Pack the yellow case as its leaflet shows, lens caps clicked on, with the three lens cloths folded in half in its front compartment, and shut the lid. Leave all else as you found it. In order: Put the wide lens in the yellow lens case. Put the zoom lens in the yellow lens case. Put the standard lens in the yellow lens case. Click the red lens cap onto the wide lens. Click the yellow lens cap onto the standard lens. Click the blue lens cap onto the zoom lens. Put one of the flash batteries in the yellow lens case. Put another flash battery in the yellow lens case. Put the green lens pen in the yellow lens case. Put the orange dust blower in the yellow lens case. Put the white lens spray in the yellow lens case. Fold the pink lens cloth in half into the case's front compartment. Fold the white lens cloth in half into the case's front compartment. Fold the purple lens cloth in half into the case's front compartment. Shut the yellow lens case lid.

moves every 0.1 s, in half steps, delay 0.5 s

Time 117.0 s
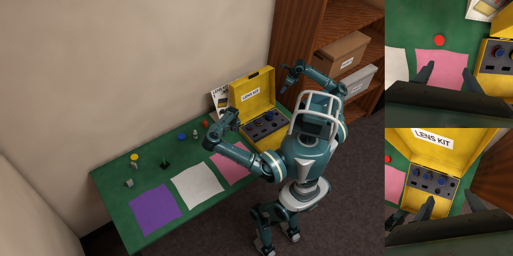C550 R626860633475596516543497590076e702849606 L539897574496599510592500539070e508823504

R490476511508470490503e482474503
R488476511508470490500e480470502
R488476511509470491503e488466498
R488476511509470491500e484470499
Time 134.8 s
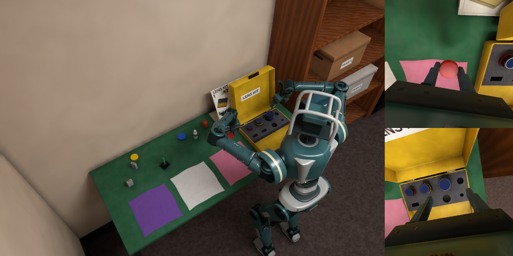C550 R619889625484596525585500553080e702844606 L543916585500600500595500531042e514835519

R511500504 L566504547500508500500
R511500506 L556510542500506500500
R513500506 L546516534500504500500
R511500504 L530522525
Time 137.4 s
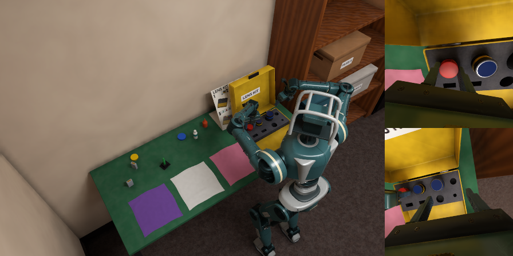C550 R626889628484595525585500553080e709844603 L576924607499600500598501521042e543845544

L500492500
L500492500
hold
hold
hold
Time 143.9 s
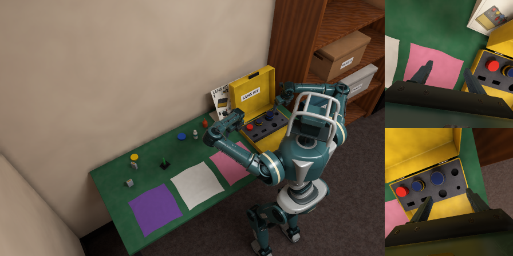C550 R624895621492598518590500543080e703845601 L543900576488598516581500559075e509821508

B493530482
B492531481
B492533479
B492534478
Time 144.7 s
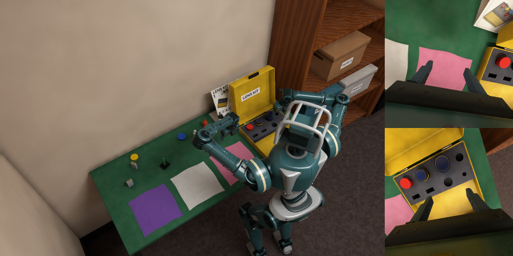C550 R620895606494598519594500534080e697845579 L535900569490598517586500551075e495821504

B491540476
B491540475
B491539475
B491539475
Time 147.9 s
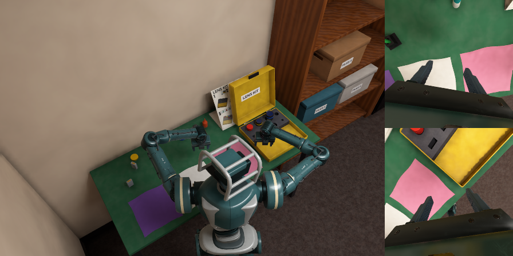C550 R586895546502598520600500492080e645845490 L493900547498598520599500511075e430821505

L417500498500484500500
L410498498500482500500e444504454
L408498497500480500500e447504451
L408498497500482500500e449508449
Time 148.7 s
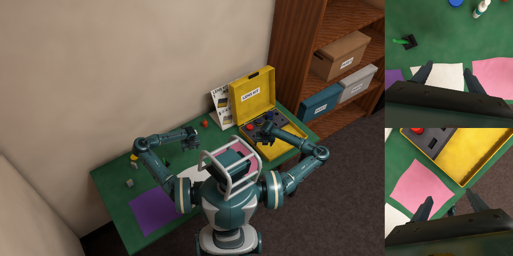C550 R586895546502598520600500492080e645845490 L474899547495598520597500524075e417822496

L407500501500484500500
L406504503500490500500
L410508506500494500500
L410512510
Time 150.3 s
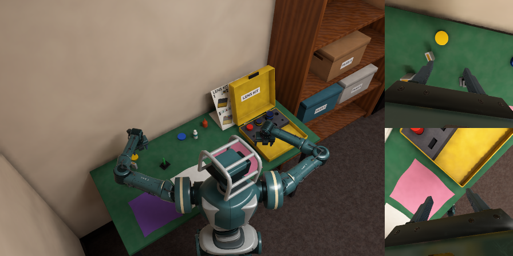C550 R586895546502598520600500492080e645845490 L395904552490598517587500549072e395838468

L497504501
L492512506
L482526515
L472540522501498498497
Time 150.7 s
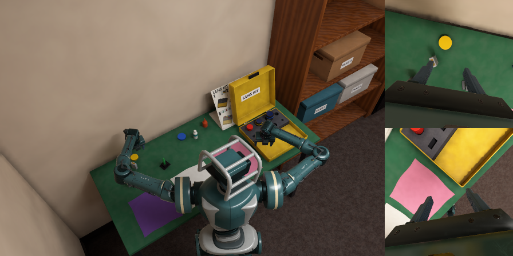C550 R586895546502598520600500492080e645845490 L391905552490598517587500549072e395838468

L465550528
L463554530
L465554528
L471552524e524520542
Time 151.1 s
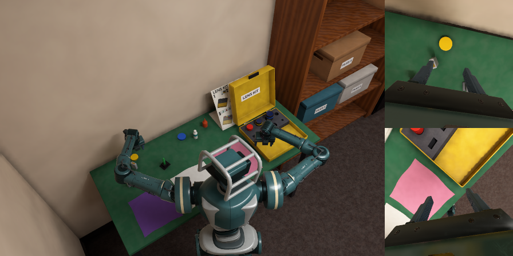C550 R586895546502598520600500492080e645845490 L390906553490598517587500549072e395839469

L481544519
L487536513
L494524506502500501500
L497512503
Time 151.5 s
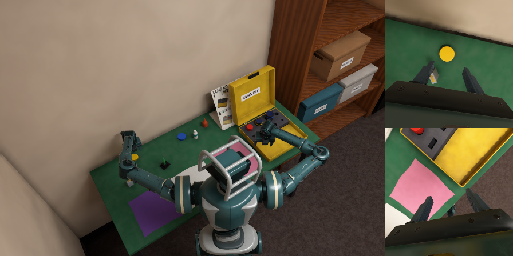C550 R586895546502598520600500492080e645845490 L383918559491598517587499550069e399842477

L499504502
hold
L500500500
hold
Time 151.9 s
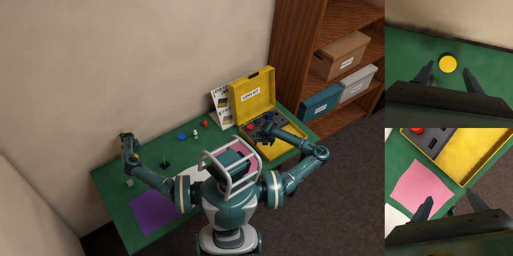C550 R586895546502598520600500492080e645845490 L379927563491598517587499550069e403847485

hold
L500504500
L500510500500500500497
L500520500
L500528500499502502496
L500534500
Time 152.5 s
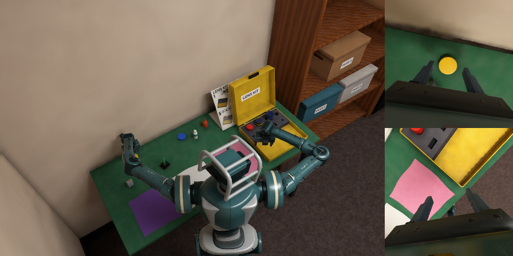C550 R586895546502598520600500492080e645845490 L379928563491598518587499550069e404848486

L499532502
L499524502
L500514500
hold
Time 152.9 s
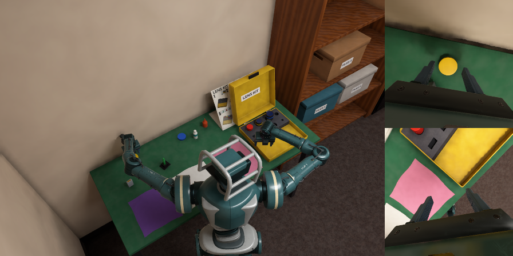C550 R586895546502598520600500492080e645845490 L379930563491598518587499550066e404849486

hold
hold
L501502498500500500460
L500502500500500500460
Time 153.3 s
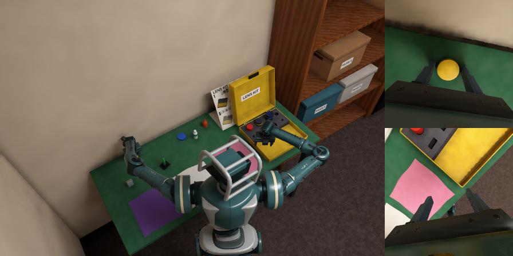C550 R586895546502598520600500492080e645845490 L379937563490598517587500549064e406853488

L498502499498500499460
L498502499497500501460
L500502500500500500490
L500502500500500500490
L500502500500500500490
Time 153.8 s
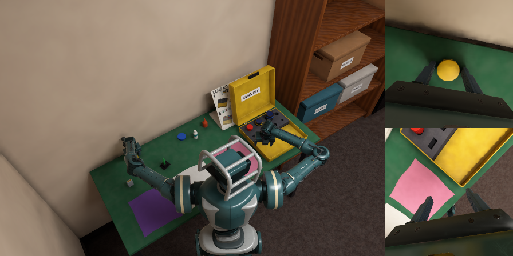C550 R586895546502598520600500492080e645845490 L379937563490598518587500549063e406853488

hold
hold
hold
hold
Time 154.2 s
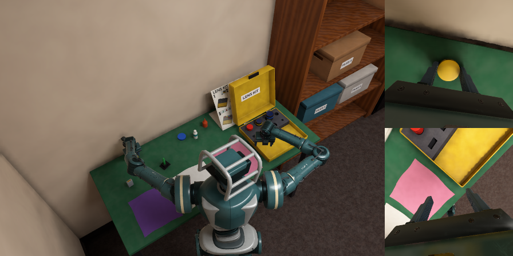C550 R586895546502598520600500492080e645845490 L379937563490598517587500549050e406853488

L501494498
L501484498
L501458496
L506436496
L513426492
L523426489e483454469
L539430484
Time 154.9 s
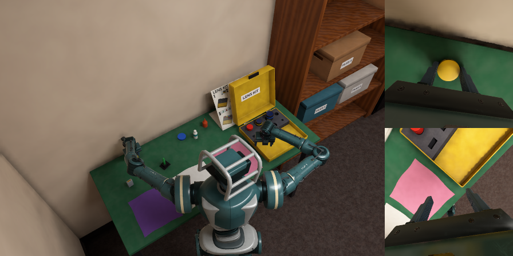C550 R586895546502598520600500492080e645845490 L379937563490598517587500549050e406853488

L553436480
L561442476
L566446478498502499500
L571456482498506499500
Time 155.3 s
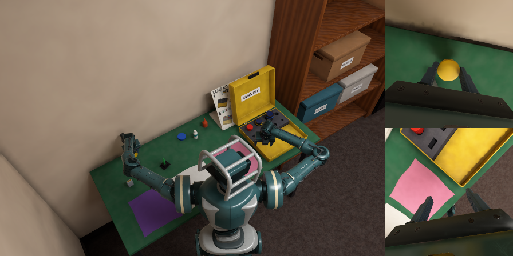C550 R586895546502598520600500492080e645845490 L380925562490598517587500549050e402846483

L577468485500510500500
L582484489500514500500e501486498
L587494491498518499500
L592498495498522499500
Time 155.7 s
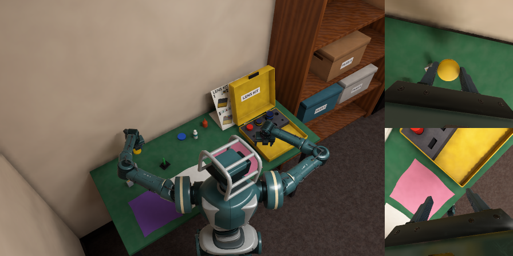C550 R586895546502598520600500492080e645845490 L391910558490598518587500549050e398839475

L592500495501524498500
L590500494501522498500
L590500494500522500500e515488526
L590500494500522500500e519484532
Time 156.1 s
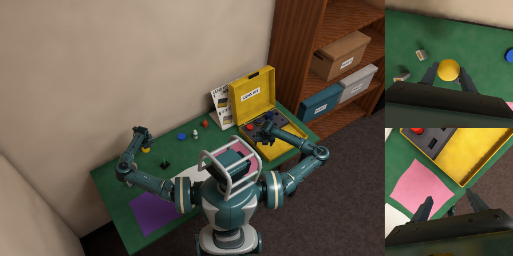C550 R586895546502598520600500492080e645845490 L405903554490598518590501544050e396836471

L592500495498522499500e522484535
L590500494498524499500e525488538
L590500494500524500500e527490539
L590500494501522498500e529490539
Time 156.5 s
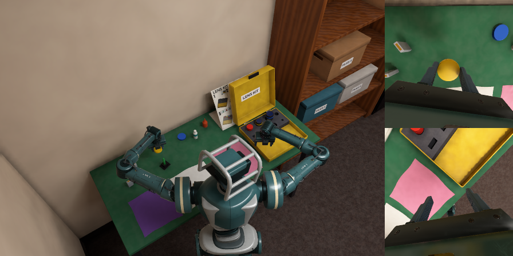C550 R586895546502598520600500492080e645845490 L427902553494598519596500527050e398835475

L590500496501522498500e534490543
L590500494500522500500e538490544
L590500494500522500500e541490543
L592500495500524500500e546492545
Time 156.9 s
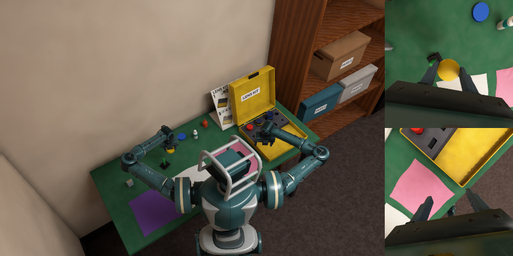C550 R586895546502598520600499492080e645845490 L447902551497598519599501510050e403831483

L590500494500522500500e551492544
L590500494500522500500e553494543
L590498496500522500500e554498541
L584500494501522498500e553500537
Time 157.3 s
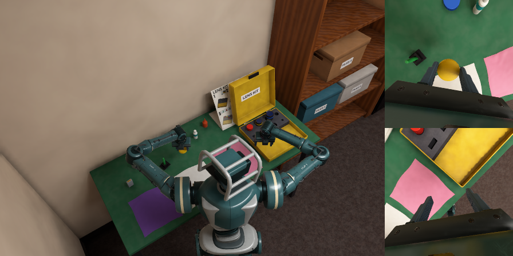C550 R586894546502598520600500492080e645845490 L467902550501598520600501493050e411829492

L573500495501518498500e549496529
L549500497500512500500
L526498498500506500500
L511500499
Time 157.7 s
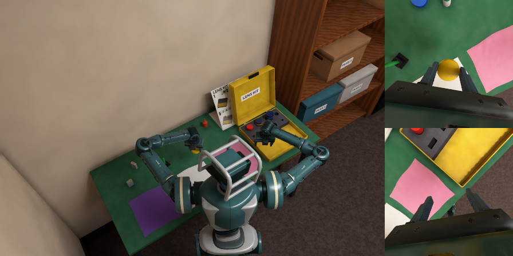C550 R586895546502598520600499492080e645845490 L487903548504598519597501476050e422827502

hold
hold
hold
B500500502
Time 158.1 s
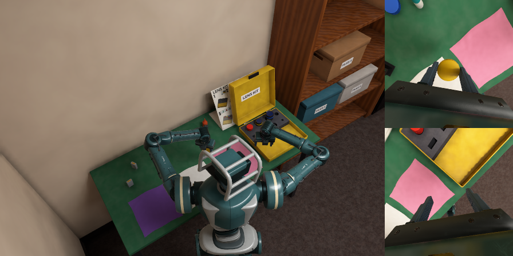C550 R586895546502598520600500492080e645845490 L503902547506598519593501464050e432827508

B500500509
B500499519
B500499529
B500499538
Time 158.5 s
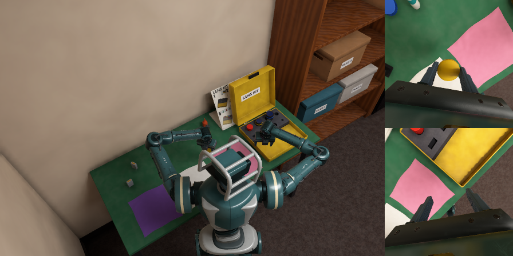C550 R586895546502598520600500492080e645845490 L504902547507598519593501463050e433827509

B500498546
B500498554
L500500500500502500500 B500498562
B500498568
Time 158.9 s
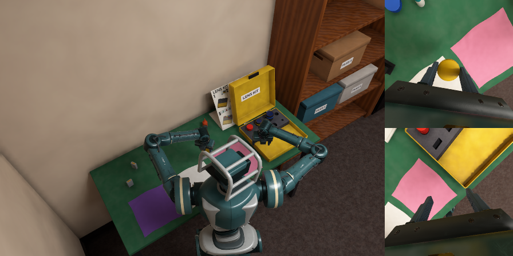C550 R583895548501598520600500495080e643845493 L501902546506598519594501466050e431827506

B500497573
B500497576
B500497579
B500498580
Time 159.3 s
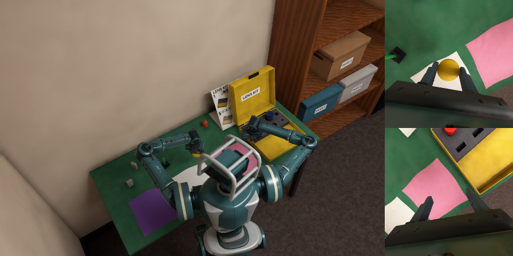C550 R564895555498598520599500511080e634845509 L484902541503598520598501481050e423827493

B500498579
B500497579
B500497576
B500497572
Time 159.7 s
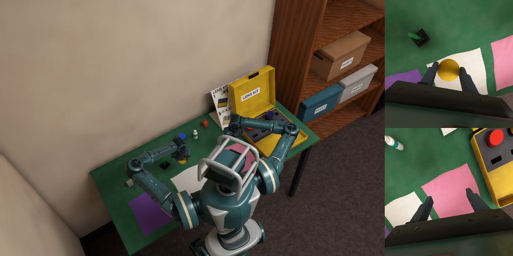C550 R536895561494598519594500533080e616845530 L461902529499598520600500503050e412827469

B500498568
B500498562
B500498555
B500498546
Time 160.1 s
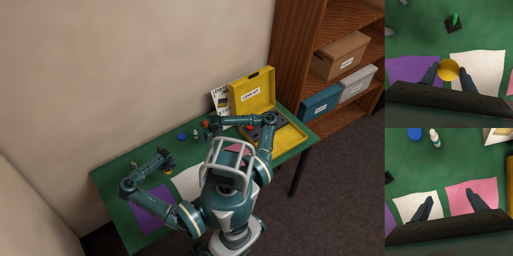C550 R506895560490598517584499555080e590845549 L440903511494598519596500527050e408827441

B500499538
B500499529
B500500519
B500500509
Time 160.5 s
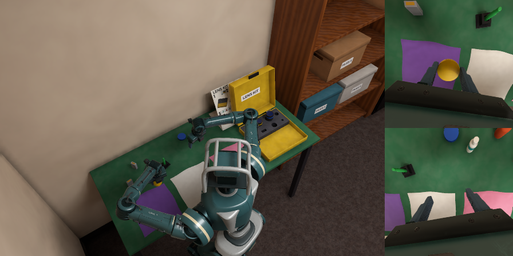C550 R481895554487598514571499570080e565845560 L427903492491598518589500545050e409827416

hold
hold
hold
hold
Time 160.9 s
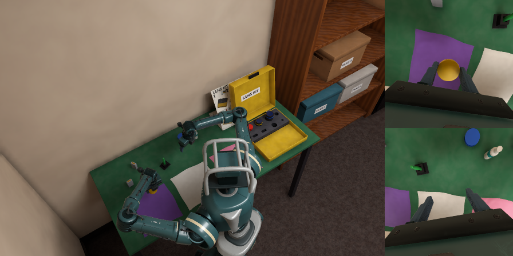C550 R469895548485598513563499577080e550845564 L422903481489598517584500554050e412827402

R500502506
R500504519
R499510542500502500500
R496516562500504500500
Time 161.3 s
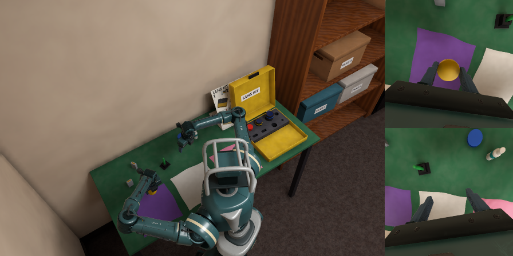C550 R468895548485598513563500578080e548845564 L421903481489598516583501555050e413827401

R496522575500504500500
R496522583500504500500
R496522587500506500500
R496522587
R497522585502504501500
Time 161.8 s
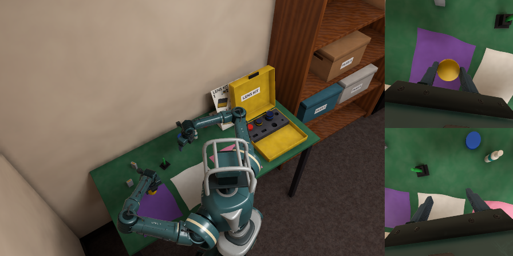C550 R468895551485598513563500578080e549846564 L421902481489598516583500555050e413827401

R496522583502506501500
R495520578e481498500
R496518568499504502500e481498500
R496510549e485502499
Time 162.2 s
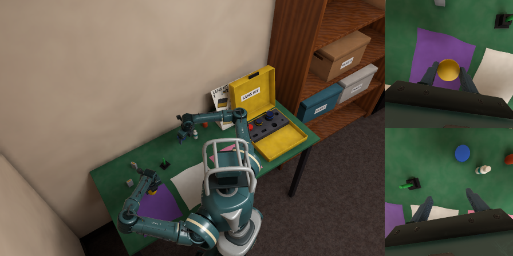C550 R467900570486598513566500575080e550848564 L421902481489598516583500555050e413827401

R497506527e487506500
hold
hold
hold
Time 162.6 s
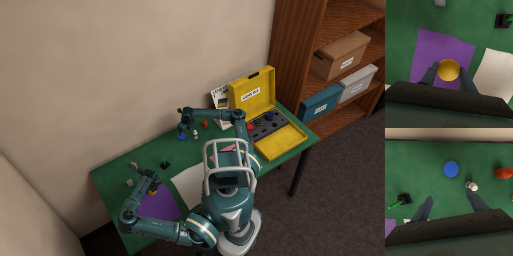C550 R466905588486598513568500573080e547849564 L421903481489598516583501555050e413827401

R497506503
R491516508502502501497
R480534515
R472552522
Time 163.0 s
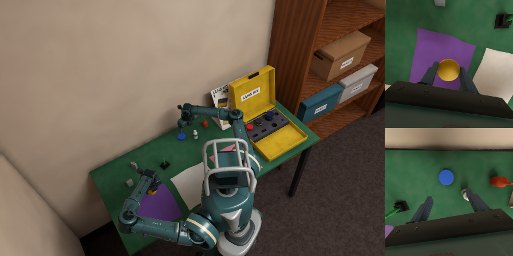C550 R466907595486598513569500572080e545849564 L421902481489598516583501555050e413827400

R466562525
R468564525
R477558520
R485548514
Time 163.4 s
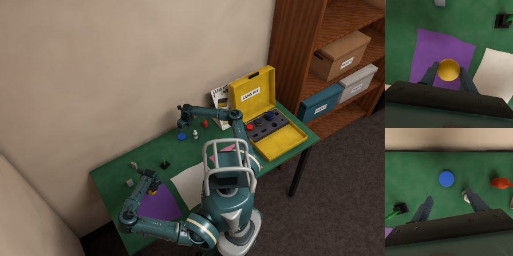C550 R464909596485598514570500572077e544850564 L421902481489598516583501555050e413827400

R493530508
R497514503
R499506502
hold
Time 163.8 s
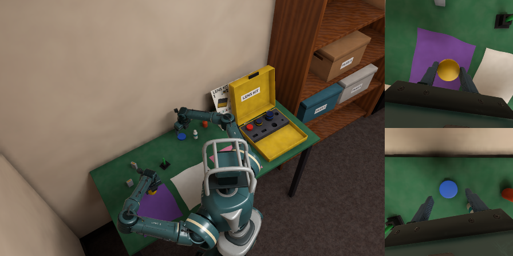C550 R458923601486598514570500572077e534856562 L421903481489598516583501555050e413827401

hold
hold
R500502500
R501508498501500498497
